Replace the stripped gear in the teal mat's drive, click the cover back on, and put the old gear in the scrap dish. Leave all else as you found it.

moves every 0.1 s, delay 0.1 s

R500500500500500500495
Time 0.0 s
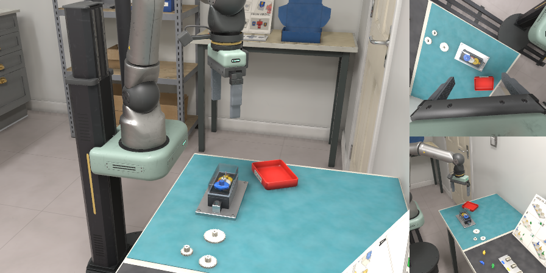C523 R512579475500600500471500596110e467512553

R500502499499497502500
R499505497498492505495
R499507495497488508500
R499508495496486509495
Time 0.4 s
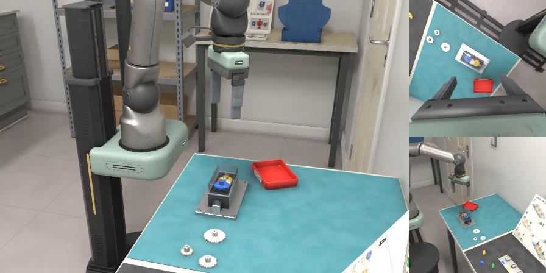C523 R512580474495600497463500593100e468512553

R500508495495486509500
R500509495495486509495
R500509495495486509500
R499510495494486508495
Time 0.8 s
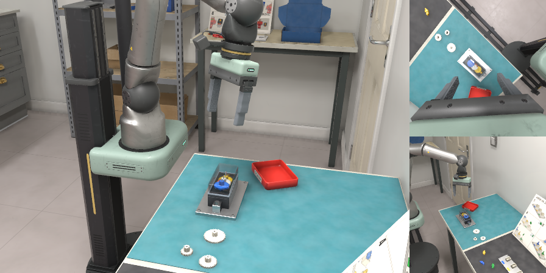C523 R512584472482598488444500583090e470513552

R499510495493486507500
R500510495493486507494
R500511495493486507500
R499512495492486507495
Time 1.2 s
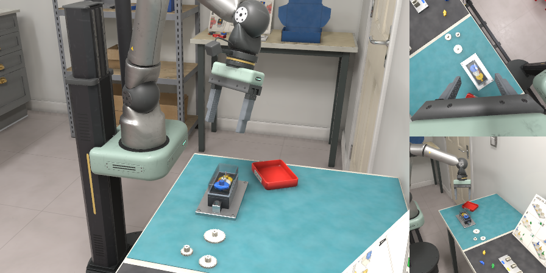C523 R511589470476593474427500569079e471513554

R499513496492486506500
R500514496492486506495
R500515495491486505500
R500517496491486504495
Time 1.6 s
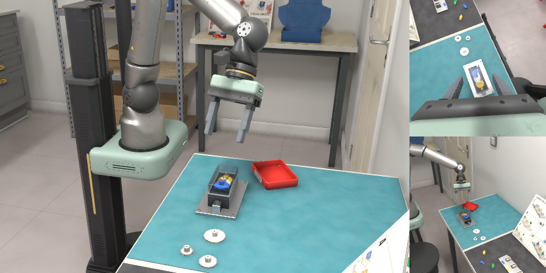C523 R511595468474587457414500551069e470512556

R499521496491486504500
R499526496491487504500
R500532497492489503500
R500537498495492502500
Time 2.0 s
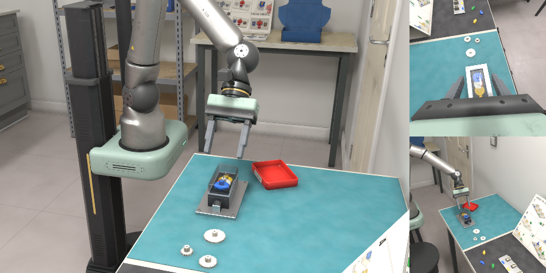C523 R511605466480578441405500533064e470512557

R500534499497495501500
R500525500499498500497
R500514500500500499497
R500506500
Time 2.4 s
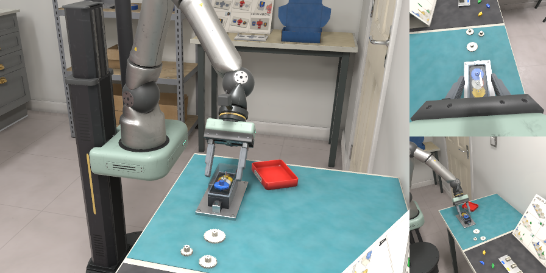C523 R511618465482576437404500527061e476514554

hold
R500499500500500500474
hold
hold
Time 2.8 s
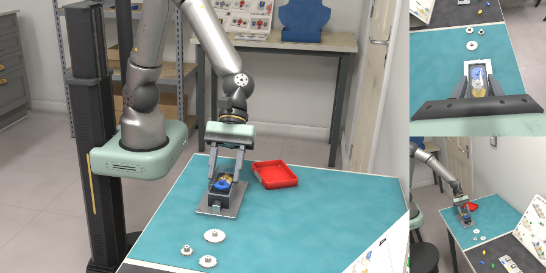C523 R511619465483576437404500527047e476514553

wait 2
R499498500
R499491500
R500483500
R500479500
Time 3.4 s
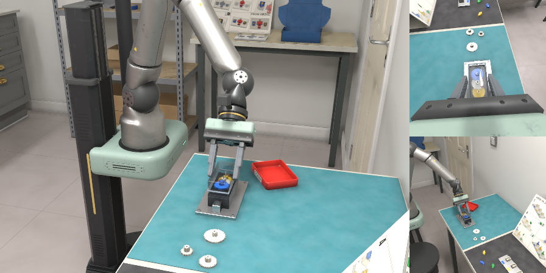C523 R511616465483576437404500527047e475514554

R502477499500499500500
R510479496500496500500
R519486493500493501500
R531500488500489500500
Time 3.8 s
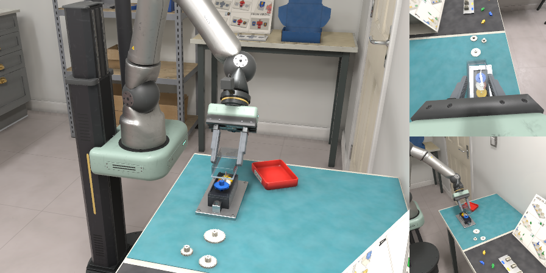C523 R514607464485576437403500523047e471512557

R540512484500486500500
R545518481499484500500
R545520482499483499500
R542523484500485499500
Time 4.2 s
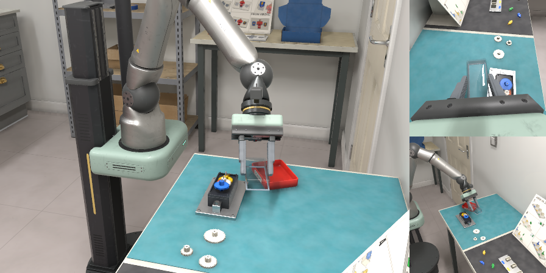C523 R531612457499576435400499502047e479516550

R536526486500487500500
R522526491500491500500
R509522496
R502512499
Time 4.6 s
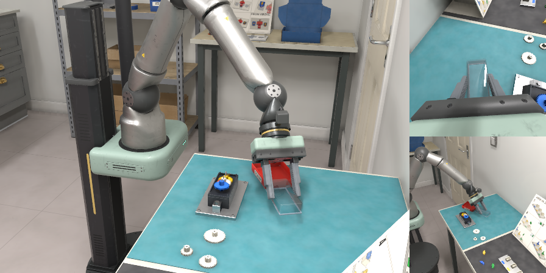C523 R544623452509576436401499485047e489522542

hold
hold
hold
R500505500
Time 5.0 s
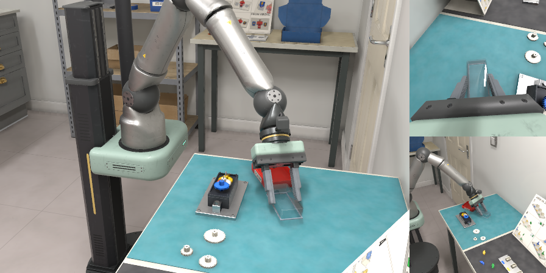C523 R544625452509576435401500485047e491524541

R500510500
R500510500
R500507501
hold
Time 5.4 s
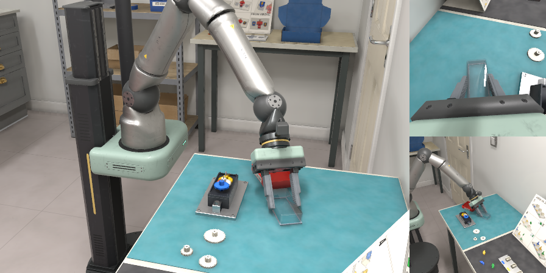C523 R544628452509576435401500485047e493525541

R500501500
hold
hold
R500501500500500500513
hold
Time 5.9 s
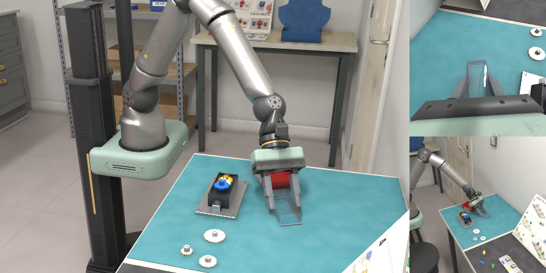C523 R544629452510576436401500485053e493525541

hold
hold
R500495500
R500487500
R497479500500500500497
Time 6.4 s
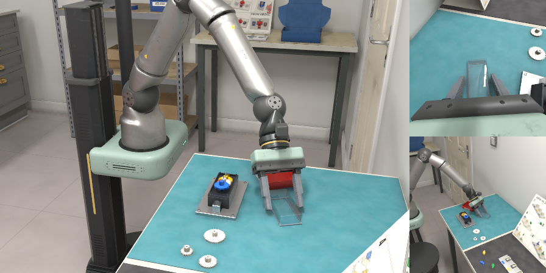C523 R544628452509576436401500485060e493525541

R493473501500502500500
R483472504500506500488
R470477508500511500500
R460483509500514500488
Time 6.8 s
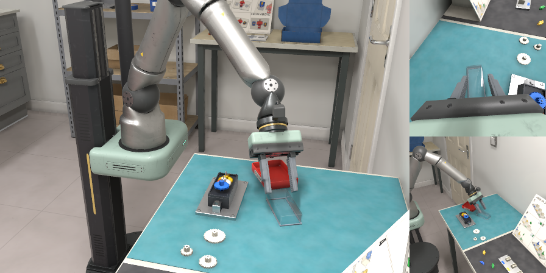C523 R541617453507576435401500489046e486520544

R455486511501516500500
R454488511501516500490
R456490510500515500500
R464499509500513501495
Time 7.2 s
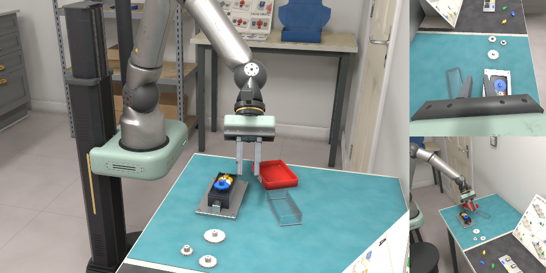C523 R522611457493576436401501512024e477515551

R475511506501509501500
R486518503501505500500
R494519501500503500500
R499514501
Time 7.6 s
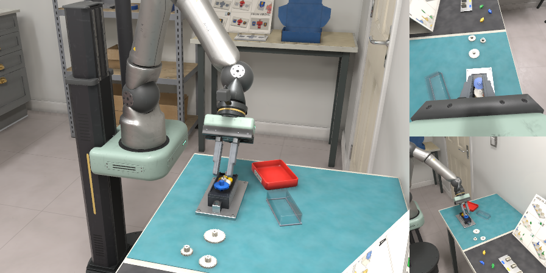C523 R510614460484577438403500526019e475514553

R501506500
R500501500
hold
R500500500500500500480
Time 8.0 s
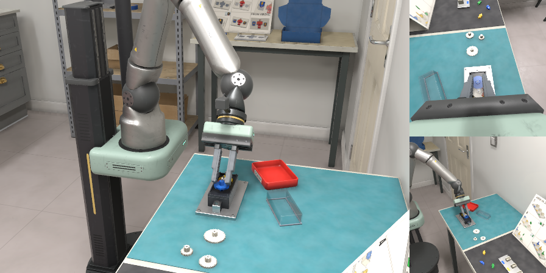C523 R510617460483576438404500527019e477515552

hold
hold
hold
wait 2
R500492500
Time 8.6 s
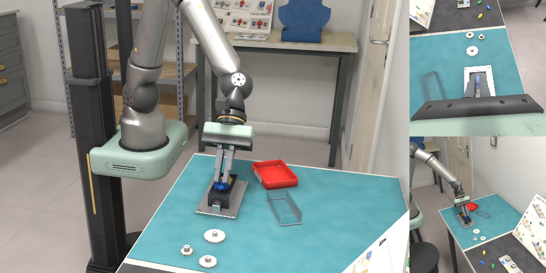C523 R510617460483576438404500527008e477515552

R500483500
R498479501500499500500
R494481502500498500500
R485494506500495500500
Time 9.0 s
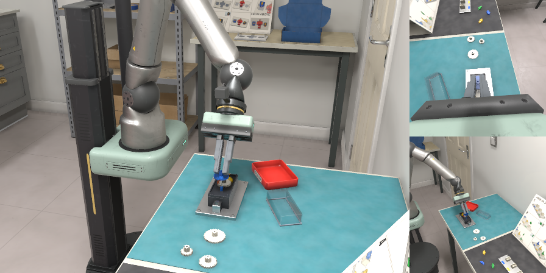C523 R509610461483576438403500526008e474513554

R477509509500492500500
R468521512500490500500
R465528514500489500500
R472532511500491500500
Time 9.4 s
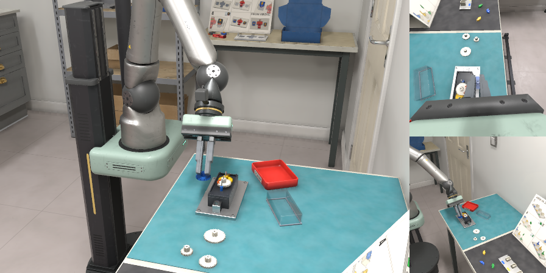C523 R498616465491576436401500513008e466511559

R484533507500495500500
R493527504501498500500
R498516502501499500500
R500507501
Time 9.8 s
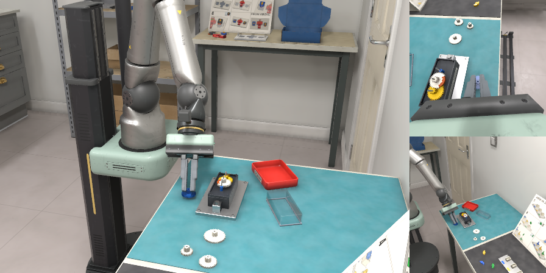C523 R491628468496577436400500506008e468512556

hold
hold
hold
R500500500
hold
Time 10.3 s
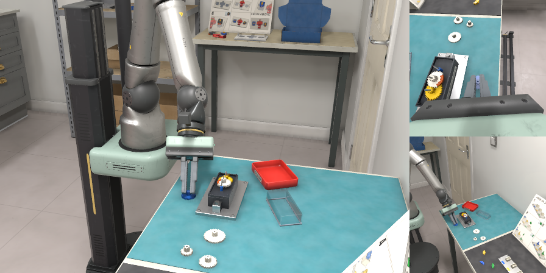C523 R491629468496576436400500506008e469512555

hold
hold
R500500500500500500511
hold
hold
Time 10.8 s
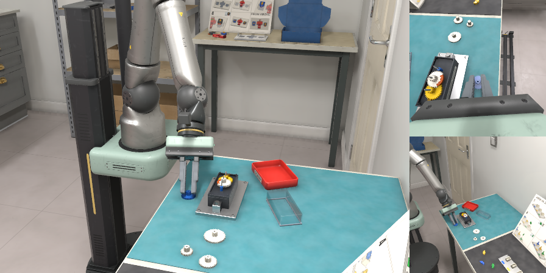C523 R491629468496577436400500506019e469512555

hold
R500497500
R500491499
R503482499499501500500
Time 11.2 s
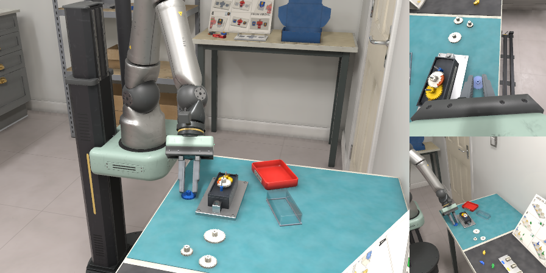C523 R491628468496577436400500506019e468512556

R508472498499502500500
R516469497499505500500
R528473497498508501500
R535481497498510501500
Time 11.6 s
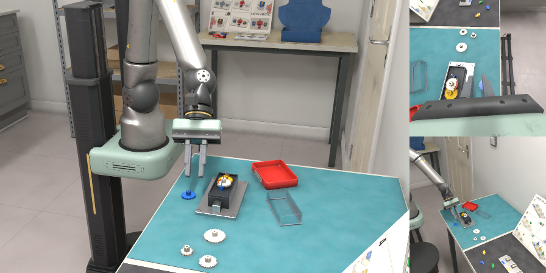C523 R496616467492575435401500512019e464510561

R533488497498510500500
R527496497498509500500
R517508498
R509516498499502500500
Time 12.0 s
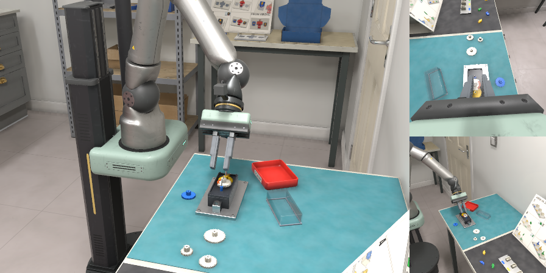C523 R510612466483574435403500525019e472512558

R503516499
R501513500
R499507500500500500500
hold
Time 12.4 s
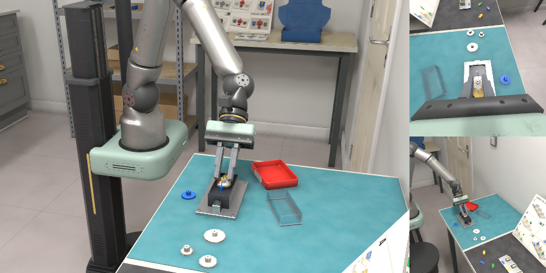C523 R511619466482573434404500526019e477514554

hold
R500500500500500500481
hold
hold
hold
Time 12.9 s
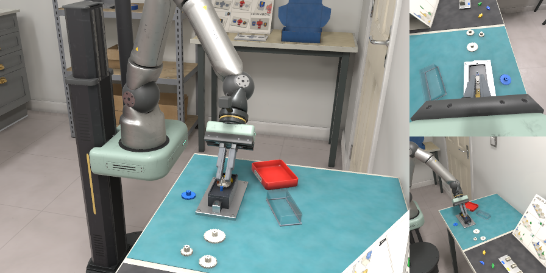C523 R511619466482573434404500526008e478514554

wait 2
R500491500
R500482500
R500476499
R501476496
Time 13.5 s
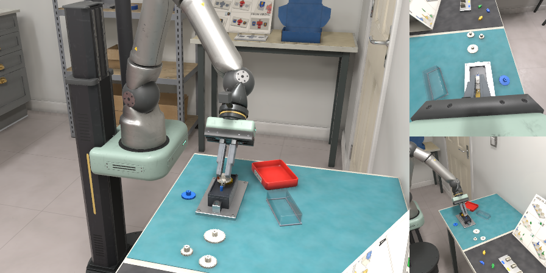C523 R511615466482573434404500526008e475513556

R502482487500498500500
R504492475500496500500
R506504462500495500500
R508513454500494500500
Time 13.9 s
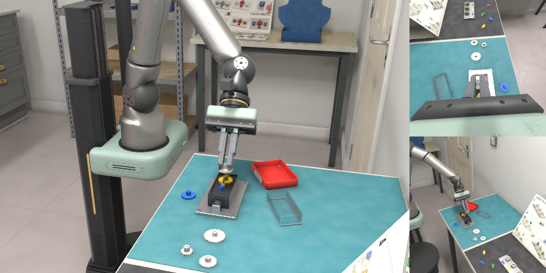C523 R512607460484573434403500524008e473513555

R509518451500493500500
R508518450499493500500
R508519450499493500500
R508520453500493499500
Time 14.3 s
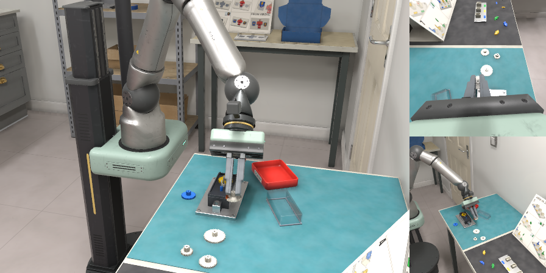C523 R515614439490573433401499514008e482520541

R506525466500494499500
R504529479
R502524491499498500500
R501515498
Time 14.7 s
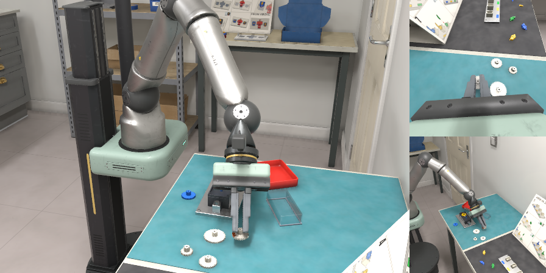C523 R518625423495574433400500507008e488529528

R500507501
hold
hold
R500501500500500500511
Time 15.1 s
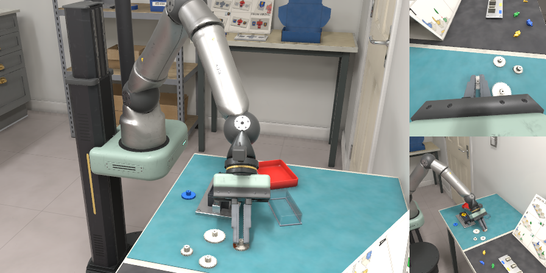C523 R518629422496573432400500506008e491531528

hold
hold
hold
R500495500
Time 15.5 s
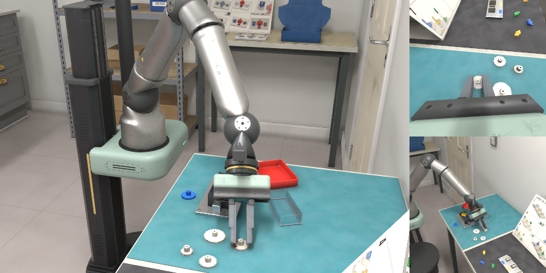C523 R518629422496573432400500506019e491531528

R499486499
R494479495500501500505
R486477489501503500500
R476480482500505500512
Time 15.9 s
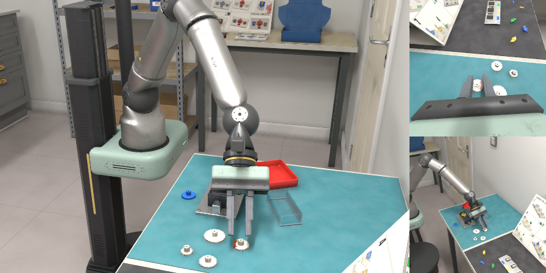C523 R516622421495573432400500507024e487529528

R468486477500506500500
R470497478500505500504
R477508483500504500500
R487515490500503500500
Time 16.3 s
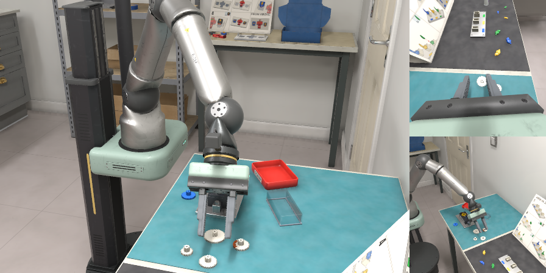C523 R504618412490573433401500515037e481528524

R495516496
R499512499
R501506500
hold
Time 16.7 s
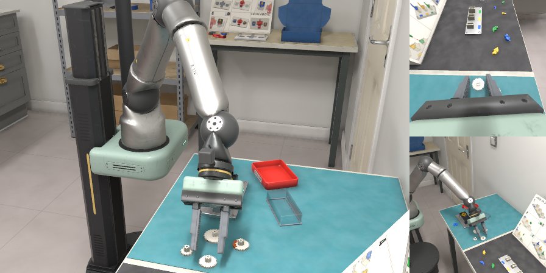C523 R501624410489573433401500517037e482532521

hold
hold
R500504501500500500485
R501508501500500500482
R501510500
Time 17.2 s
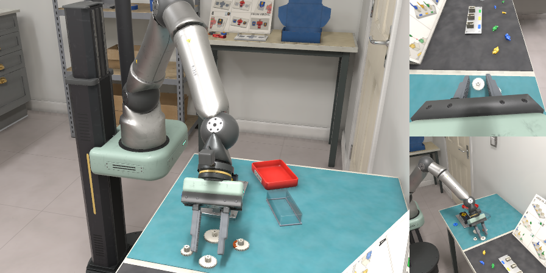C523 R501625410489573433401500517025e483532521

R501509500
R500505500
hold
hold
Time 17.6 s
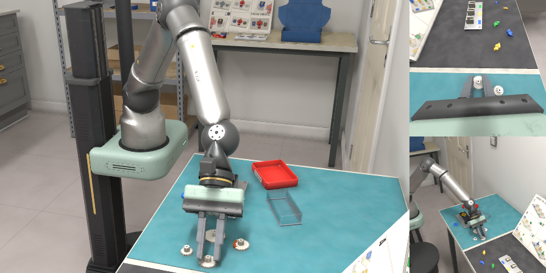C523 R502629410489573433401500517019e485533520

R500500500500500500481
hold
hold
hold
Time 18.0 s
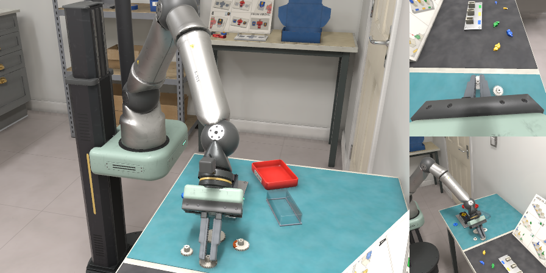C523 R502629410489573433401500517008e485533520

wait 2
R500491500
R500481503
R502474513
R505474524500501500500
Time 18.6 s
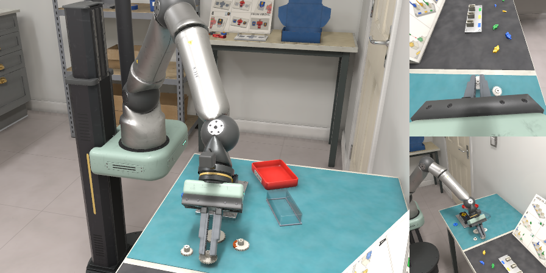C523 R502624411489573433401500517008e483531521

R506478536500502500500
R507484545500503500500
R508486549500503500500
R508487549501503501500
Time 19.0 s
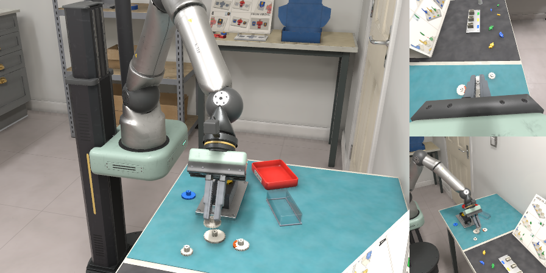C523 R504615426487573433402501519008e481523534

R508488549501503501500
R508488548500503500500
R508487548500503500500
R508489546501503500500
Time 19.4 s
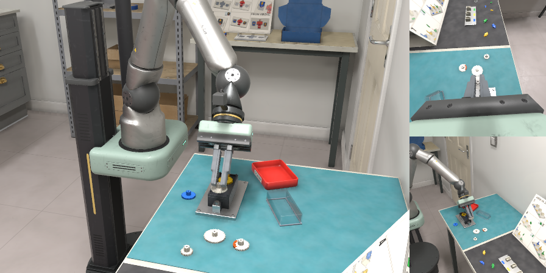C523 R508609447484573433403500523008e476515549

R507498538
R504508528500502500500
R503515516
R501516506
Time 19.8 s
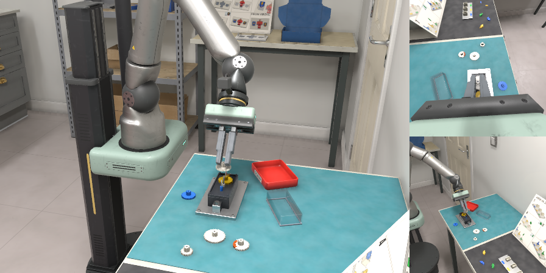C523 R511608464482573434403500526008e472512558

R500511501
hold
hold
hold
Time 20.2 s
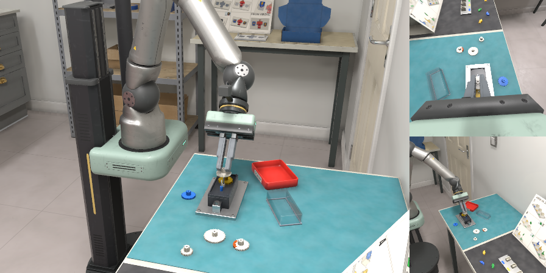C523 R511612466482573434404500527008e474513557

hold
R500501500
R500502500
R500504500
R501505500
R501506500
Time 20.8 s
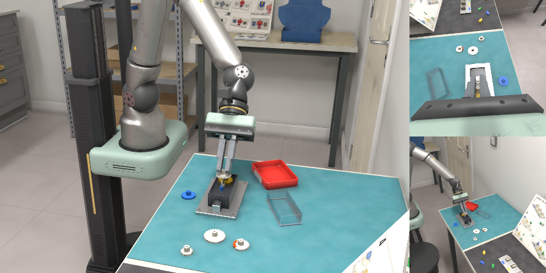C523 R511614466482573434404500527008e475513556

R500506500
R500505500
R500505500
R500506500
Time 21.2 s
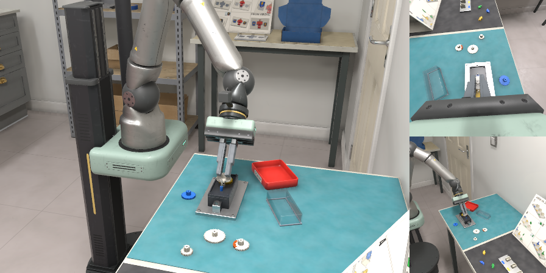C523 R511616466482573434404500527008e476514555

R500506500
R500505500
R500504500
hold
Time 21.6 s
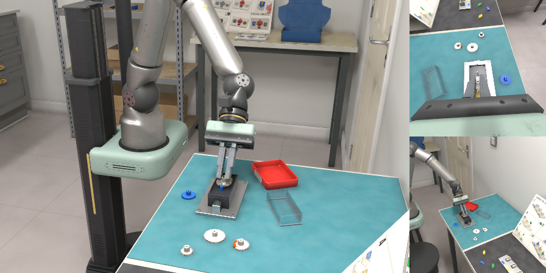C523 R511618466482573434404500527008e478514554

hold
R500500500500500500511
hold
hold
hold
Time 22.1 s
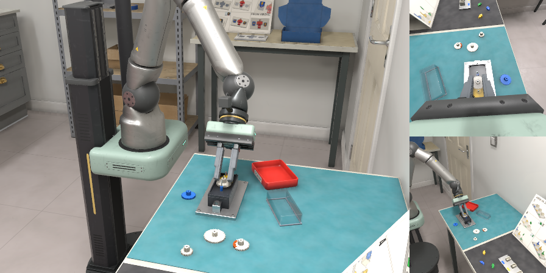C523 R511619466482573434404500527019e478514554

R500499500
R500491500
R499482501501500500504
R491481501501497500500
R481487502501494500510
